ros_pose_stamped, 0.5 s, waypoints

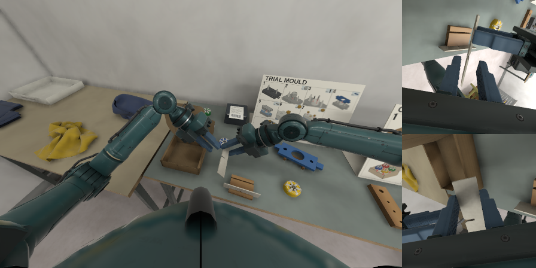R 411 -100 142, 19 67 -71, -21 -68 -70, 31. L 395 -41 178, -20 -68 -71, -21 -68 71, 24. Base. Head 0 46. Camera 110 0 533, 70 0 -72, 0 -100 0
right_pose: {position: {x: 0.4107, y: -0.1003, z: 0.1417}, orientation: {x: -0.916, y: 0.135, z: -0.051, w: 0.375}}
right_gripper: {position: 0.0313}
left_pose: {position: {x: 0.3949, y: -0.0408, z: 0.1781}, orientation: {x: 0.914, y: -0.135, z: -0.053, w: 0.379}}
left_gripper: {position: 0.0241}
base: {forward: 0.0000, left: 0.0000, turn_left: 0.000}
head: {pan: -0.001, tilt: 0.801}

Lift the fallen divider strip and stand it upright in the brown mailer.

right_pose: {position: {x: 0.4106, y: -0.1003, z: 0.1417}, orientation: {x: -0.915, y: 0.139, z: -0.052, w: 0.374}}
right_gripper: {position: 0.0278}
left_pose: {position: {x: 0.3800, y: -0.0718, z: 0.1457}, orientation: {x: 0.913, y: -0.131, z: -0.051, w: 0.383}}
base: {forward: -0.0001, left: -0.0001, turn_left: 0.000}
